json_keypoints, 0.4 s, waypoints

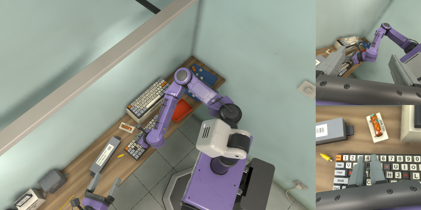R 474 -82 62, 61 -6 -79, -10 -100 0, 14. L 432 206 385, 7 -99 -14, -90 -13 41, 94. Base. Camera 157 264 1376, 20 -40 -89, -91 -41 -3
{"right": {"points": [401.9, -75.2, 157.4, 476.2, -64.9, 62.2, 472.8, -98.9, 62.1]}, "left": {"points": [423.2, 324.8, 401.5, 380.5, 199.2, 408.0, 483.5, 213.5, 361.5]}, "base": [0.0, 0.0, 0.000]}

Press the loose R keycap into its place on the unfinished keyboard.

{"right": {"points": [384.9, -60.7, 139.5, 474.3, -69.4, 58.5, 466.3, -98.7, 58.5]}, "left": {"points": [423.1, 325.2, 401.4, 380.5, 199.5, 407.9, 483.6, 213.9, 361.3]}}
